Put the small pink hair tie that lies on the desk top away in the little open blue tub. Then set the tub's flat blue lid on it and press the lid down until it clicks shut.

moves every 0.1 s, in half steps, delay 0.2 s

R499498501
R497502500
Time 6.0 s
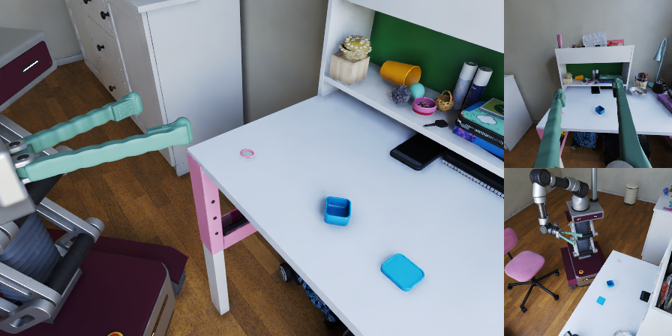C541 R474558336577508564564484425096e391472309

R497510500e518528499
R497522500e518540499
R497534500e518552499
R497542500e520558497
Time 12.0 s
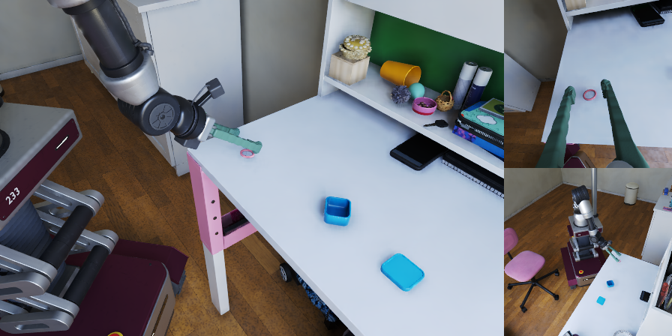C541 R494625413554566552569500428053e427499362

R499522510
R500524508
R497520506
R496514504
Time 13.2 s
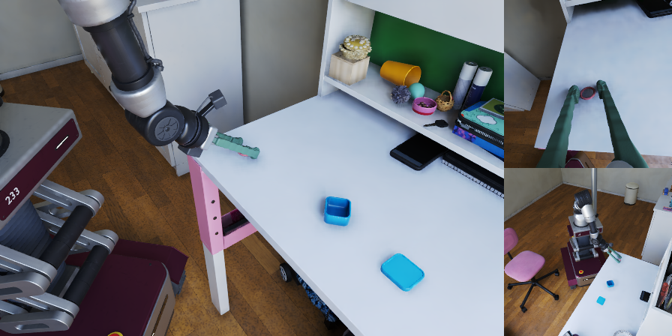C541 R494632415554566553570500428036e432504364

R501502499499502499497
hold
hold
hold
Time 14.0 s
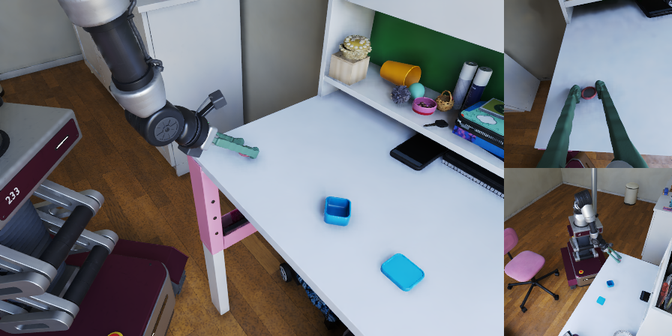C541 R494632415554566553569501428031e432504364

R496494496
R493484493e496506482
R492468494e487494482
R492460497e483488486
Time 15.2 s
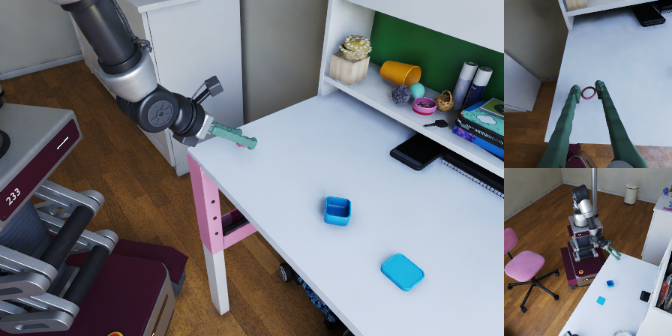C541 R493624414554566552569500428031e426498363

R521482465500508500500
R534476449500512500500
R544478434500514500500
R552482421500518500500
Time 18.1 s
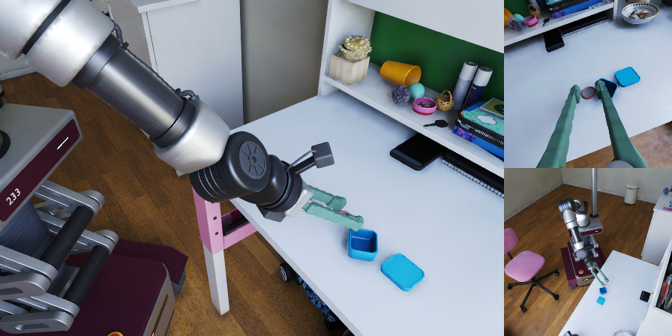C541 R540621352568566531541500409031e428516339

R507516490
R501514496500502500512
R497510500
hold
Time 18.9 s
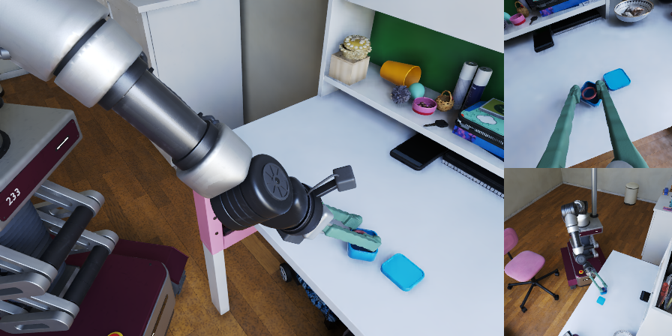C541 R544625348568566530540500409043e431520339

hold
R499486499500496497507
R504474493500494497524
R517468478500490500500
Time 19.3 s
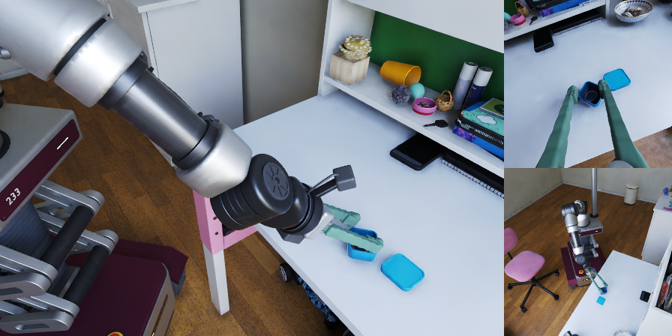C541 R544624348568566531541500409050e431520339

R533476465500484500513
R543500455500482500500
R541524454501482499500
R527530468501486499500
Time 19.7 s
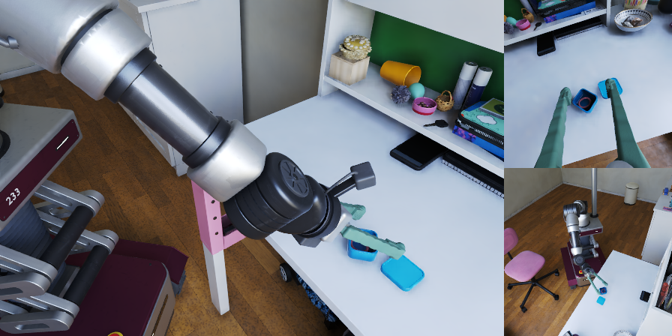C541 R551620341565566538550500414077e436527342

R513524482500492497500
R504508493500496497500
hold
R494498500
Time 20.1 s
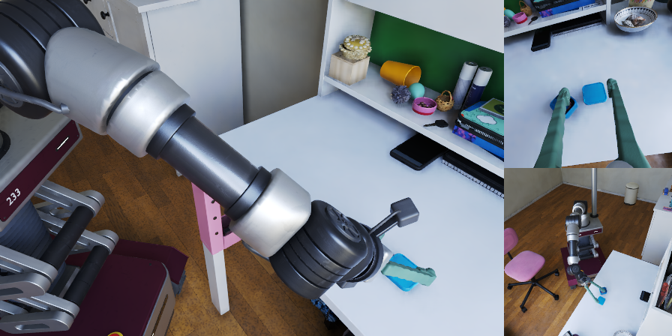C541 R556625336562566543557500418077e441542340

hold
hold
hold
hold
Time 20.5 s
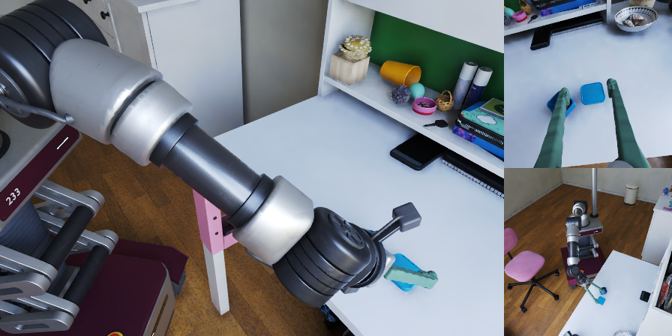C541 R556626336562565544558500418077e441542340

hold
hold
R496496499
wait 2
R494498503
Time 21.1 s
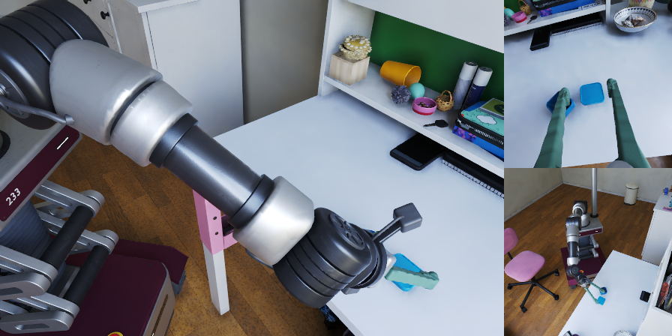C541 R557625335562565544557500418077e441542340

hold
R496498501500500500484
R500498503496500504500
R507498504491502511500
R513502507491502514500
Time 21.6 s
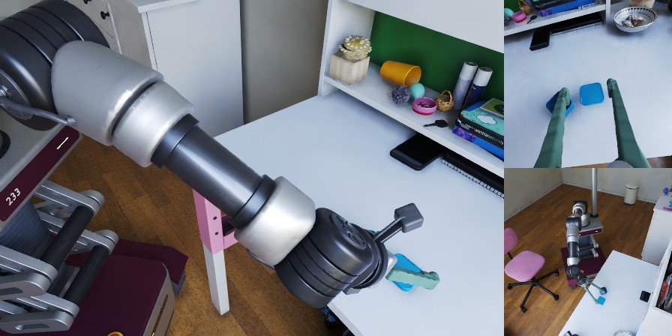C541 R558625335560568542557500418061e442543341

R510512510491500514500
R501518510494500508500
R493520510
R489518503
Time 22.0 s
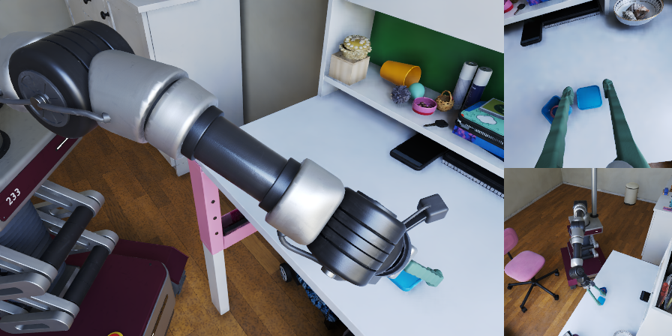C541 R561628337554575539557501418061e447551346

R487516501
hold
hold
R489498503
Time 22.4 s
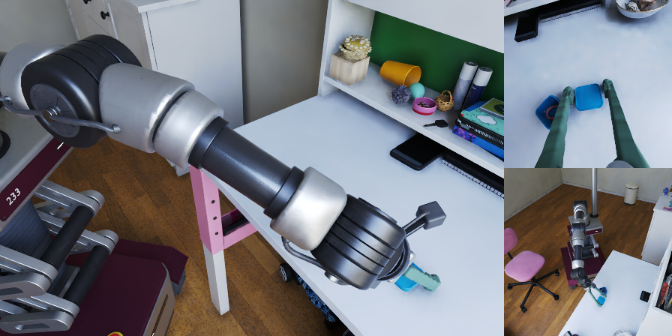C541 R561632337554575539557501418061e447553346

R489498503500500500483
R487498504
hold
hold
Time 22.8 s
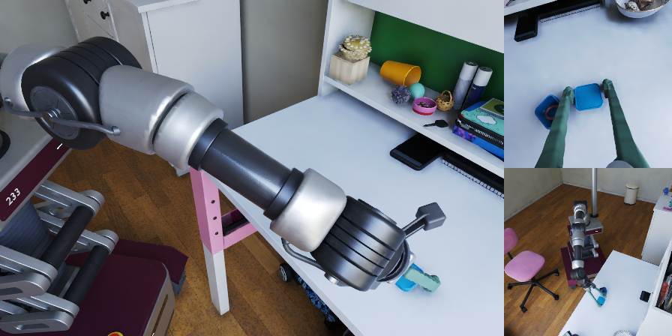C541 R561632336554575539557501418053e447554346

hold
hold
R489490506500504497500
R490480504500508497500
R494472500500520500500
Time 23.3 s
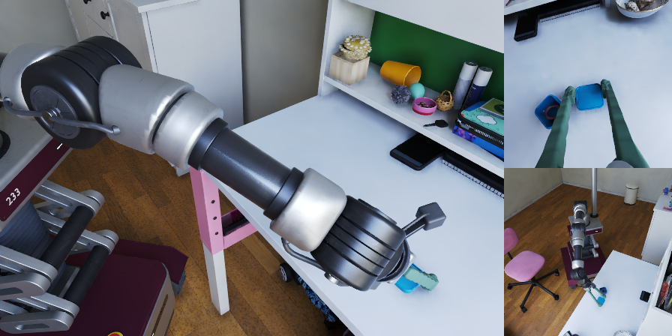C541 R561632336554575538557501418053e447552346

R496472499500532500500
R497472500500538500500
R496474499500538500500
R496478501499540501500
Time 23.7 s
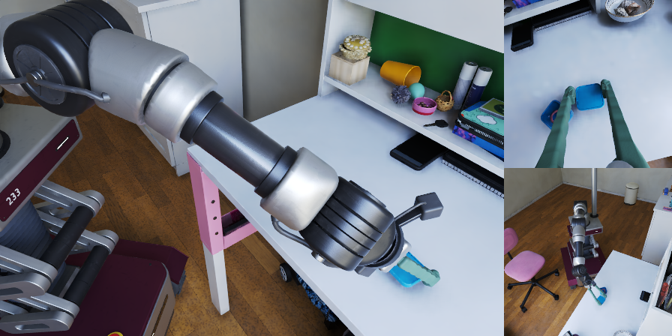C541 R561627337561574529542500409053e445537350

R494478506499540501500
R494480511500540500500
R494486514500540500500
R494490517499538501500
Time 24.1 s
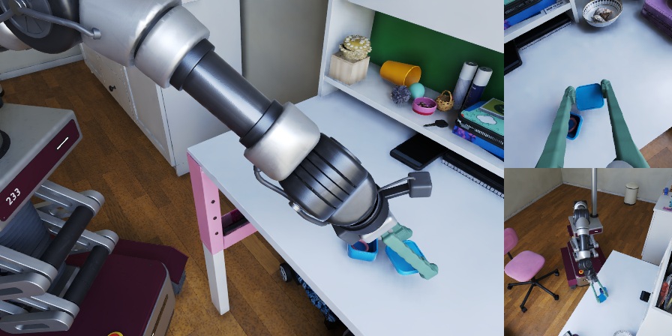C541 R561622337566575510515500401053e443525359

R494490517499538501500
R493492515500536500500
R493494513499532499500
R493496507499520499500
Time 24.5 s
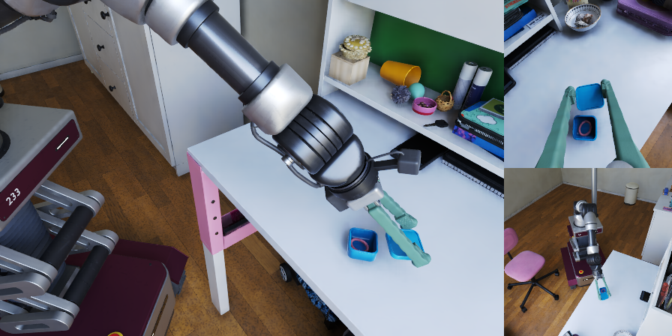C541 R561620341566575490484501401053e445521375

R494498503
hold
hold
hold
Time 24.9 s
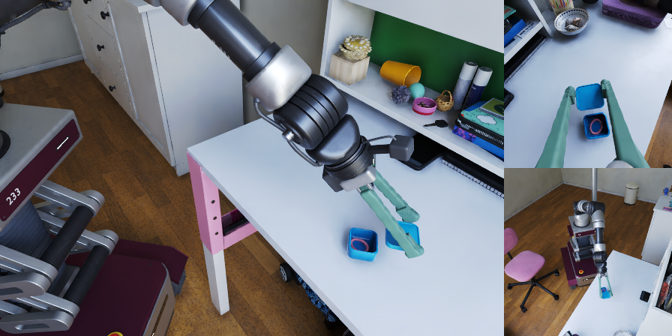C541 R561620342565574483475500403053e446521382

R486498500
R475500503
R458500505
R445504509501498499500
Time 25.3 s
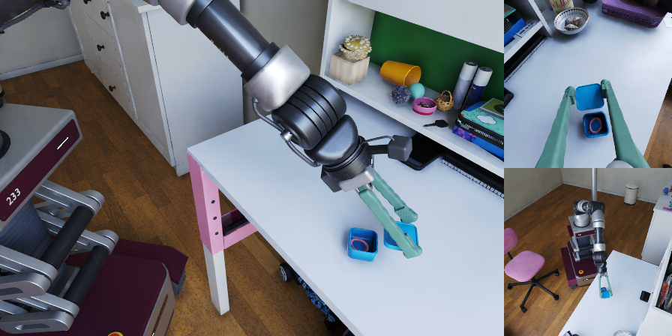C541 R558620343565574483476500403053e445519381

R443506508
R450510507501498499500
R465516507
R476520504
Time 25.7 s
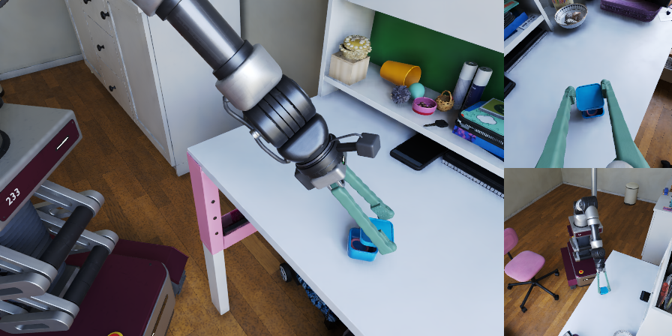C541 R549620345566573484476500403053e438511368

R484522504
R489522503
R492518500
R494516500
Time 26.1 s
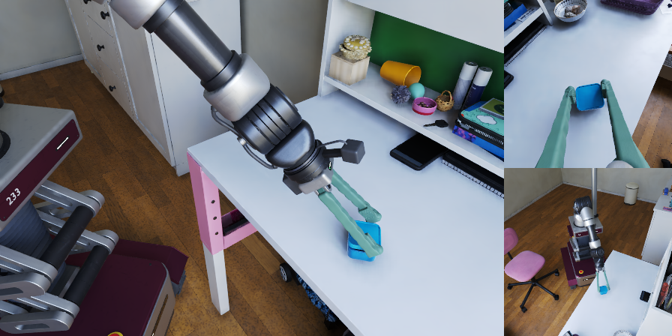C541 R547624346566574484477500403053e437513362

R493514499
R493520499
R493526499500500500500
R493530499
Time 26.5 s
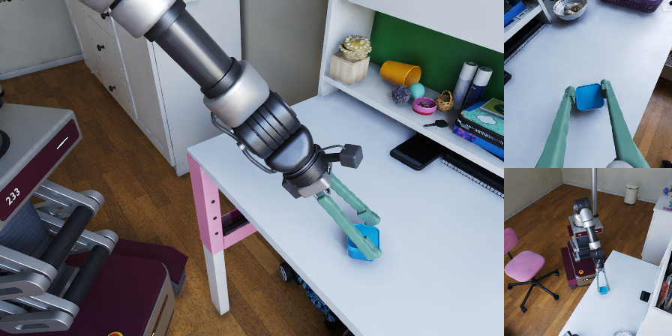C541 R547625346566573484477500403053e437514360

hold
hold
R493534499
R493538499
R493544499
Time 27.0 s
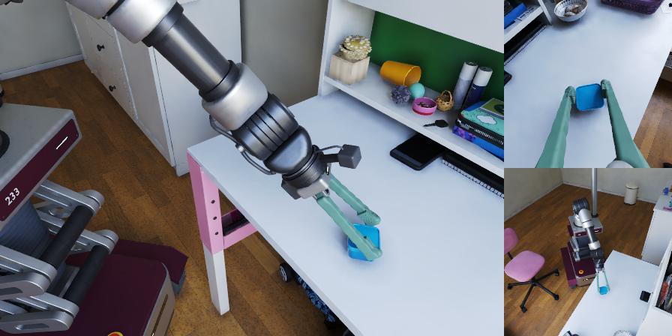C541 R547625346567572484477500403053e437515358

R492546500
R492546500
hold
hold
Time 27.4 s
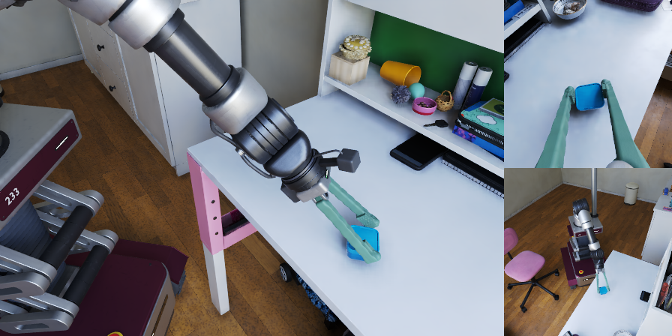C541 R548627346568572484477500403054e437516357

R492518500
R492504500503500503517
R492502500
hold
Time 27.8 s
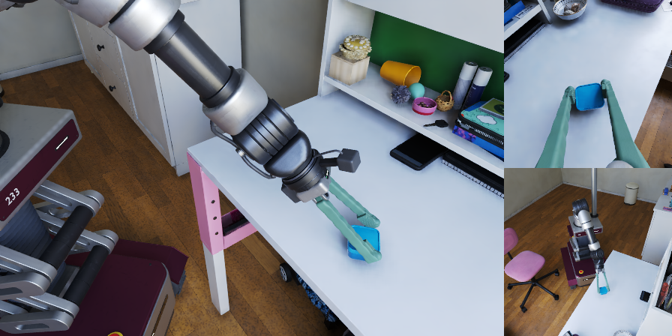C541 R547627346567573484477500403058e437515357

hold
R492500500
R489492500
R487482501
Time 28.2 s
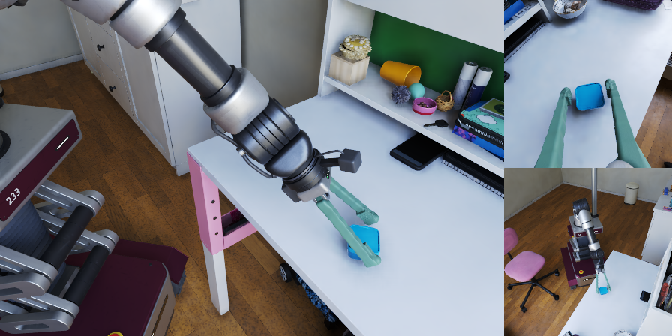C541 R547627346567573485477500403071e437515358

R482468501
R473454504500502500505
R460440505
R449436508501500501504
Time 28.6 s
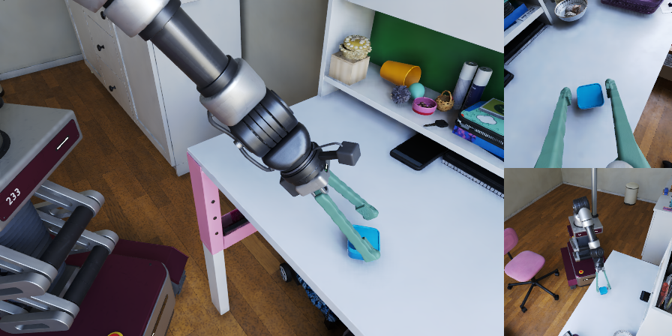C541 R545620347567573484477500403075e434509360

R449442508
R455456508
R465472507
R475486503
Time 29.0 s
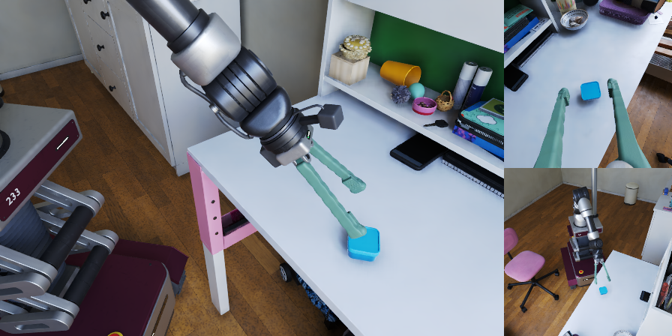C541 R536607349567573485477500403079e425497364

R484496501
hold
hold
hold
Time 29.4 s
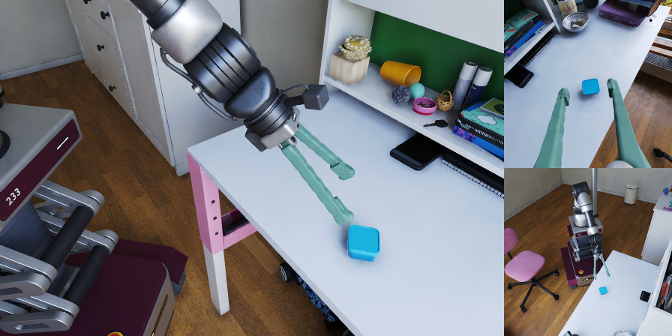C541 R534604349566573485477500403079e422494365

hold
hold
hold
R493504499
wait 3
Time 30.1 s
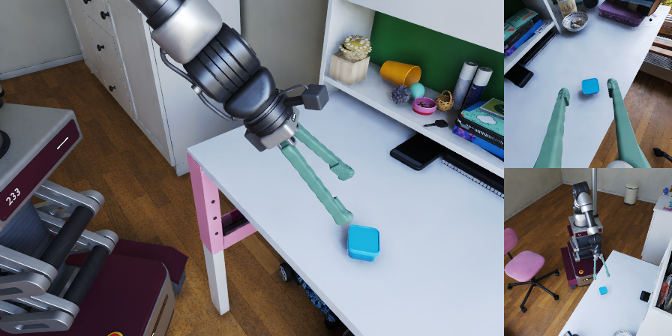C541 R534604349566573485477500403079e422494365

hold
hold
hold
hold
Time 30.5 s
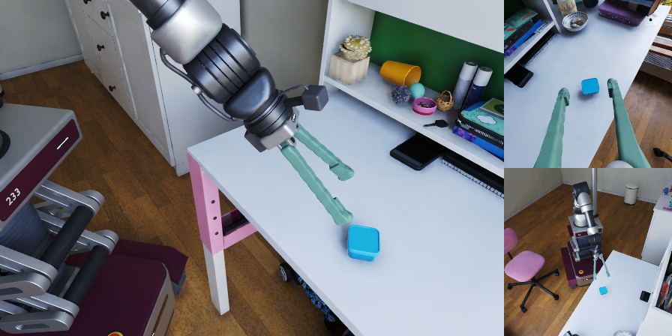C541 R534604349566573485477500403079e422494365

hold
hold
hold
hold
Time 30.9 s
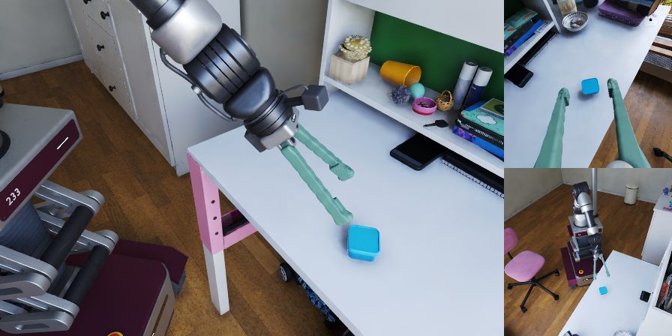C541 R534604349566573485477500403079e422494365

done
